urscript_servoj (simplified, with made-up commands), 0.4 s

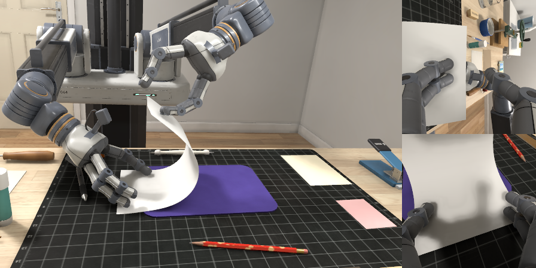R joints -5 86 262 57 -67 5, 796 90 21, 28 80 -52, 95 -29 7, 98, tips 0 -58 146, 12 57 146, -12 57 146. L joints 12 101 268 53 -85 87, 798 128 190, 35 -74 -57, -7 -63 77, 42, tips 0 30 146, 12 -29 147, -12 -29 146. Torso joints 451. Camera 1343 90 329, -91 20 -35, 18 98 8
right: servoj([-0.0944, 1.4961, 0.262, 0.9996, -1.1637, 0.0919])
right: rq_move(57)
right: set_thumb([0.000, -0.058, 0.146])
right: set_index([0.012, 0.057, 0.146])
right: set_middle([-0.012, 0.057, 0.146])
left: servoj([0.2057, 1.7623, 0.268, 0.9234, -1.4902, 1.5238])
left: rq_move(169)
left: set_thumb([0.000, 0.030, 0.146])
left: set_index([0.012, -0.029, 0.147])
left: set_middle([-0.012, -0.029, 0.146])
set_torso([0.451])

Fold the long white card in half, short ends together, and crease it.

right: servoj([-0.0958, 1.4908, 0.260, 0.9921, -1.1549, 0.0714])
right: rq_move(53)
right: set_thumb([0.000, -0.060, 0.145])
left: servoj([0.1925, 1.7206, 0.264, 0.9267, -1.4669, 1.4909])
left: rq_move(170)
left: set_middle([-0.012, -0.029, 0.147])
